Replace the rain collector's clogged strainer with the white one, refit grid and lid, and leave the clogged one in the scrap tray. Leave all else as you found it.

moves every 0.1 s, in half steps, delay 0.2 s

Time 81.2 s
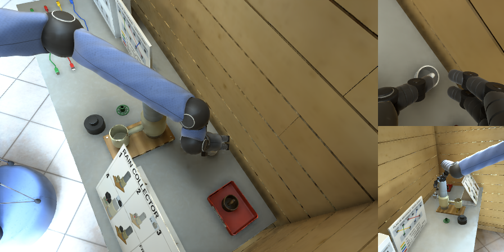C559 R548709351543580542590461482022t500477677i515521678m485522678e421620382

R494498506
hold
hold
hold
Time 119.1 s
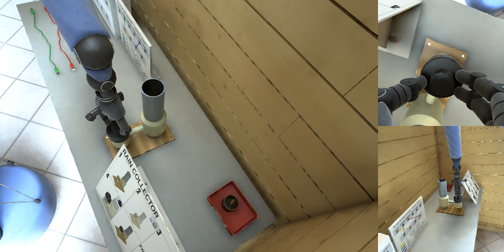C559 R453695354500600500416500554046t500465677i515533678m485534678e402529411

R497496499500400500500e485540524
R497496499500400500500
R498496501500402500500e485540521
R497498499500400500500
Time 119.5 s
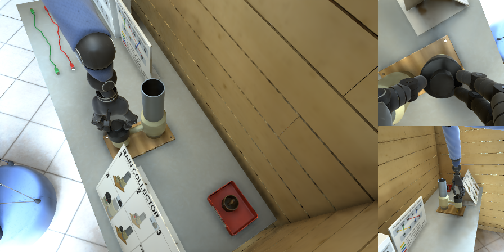C559 R453695354500600500400500491047t500465677i515534678m485534678e399535415

R497498499500400500500e490538514
R496498500500402500500
R496496498500402500500
R494496499500404500500
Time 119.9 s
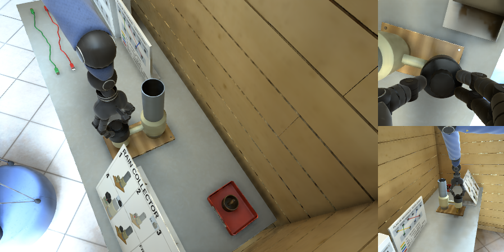C559 R453695355500600500441500419047t500465677i515534678m485534678e393545421

R496496500500406500500e492536510
R497498499500406500500
R496498498500404500500
R494498499500406500500e493536507
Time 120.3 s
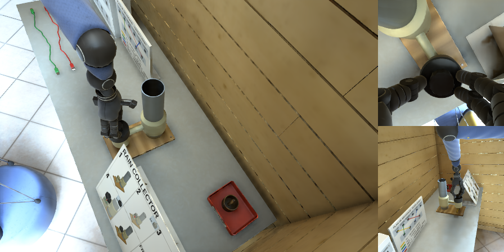C559 R453694355500600500510499401047t500465677i515534678m485534678e390553424

R496496498500406500500
R496496498500406500500
R496498498500406500500
R498498497500406500500e501532502
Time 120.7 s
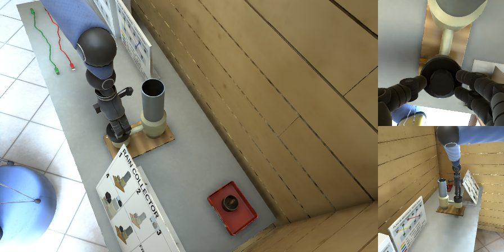C559 R453695355500600499567499426047t500465677i515534678m485534678e387558426

R499498498500412500500
R498496497500424500500
R496496498500454500500
R497496499500484500500
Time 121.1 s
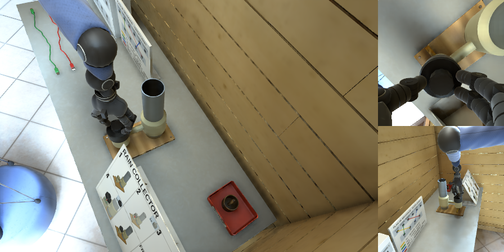C559 R453695354501600500599499487047t500465677i515534678m485534678e385565427

hold
hold
Rt500504500i500496500m500496500
Rt500511500i500489500m500489500
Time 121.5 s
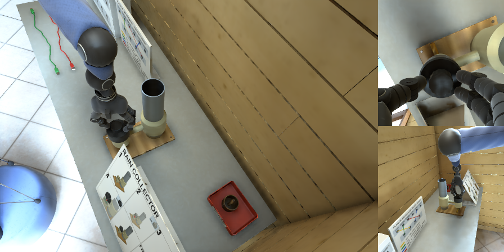C559 R453695354501600500600500508047t500465677i515534678m485534678e384567428

Rt500507498i500495499m500495499
Rt500501500i500498500m500498500
Rt500503499i500499500m500498500
Rt500515496i500490498m500489498
